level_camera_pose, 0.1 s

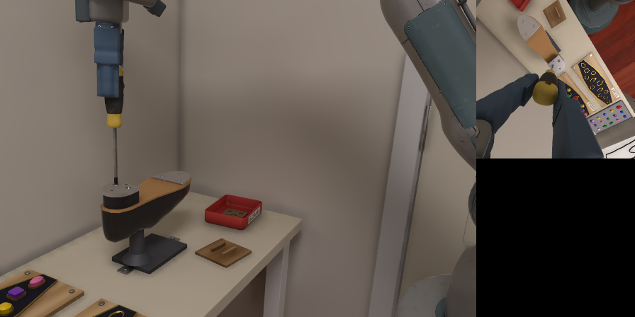R -199 109 723, -3 100 0, 10 1 -99, 31. Camera 438, 1 28 96, 100 -4 0
R450527431497600500510501401031

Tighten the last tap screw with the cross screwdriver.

R448528432497600502458500409000
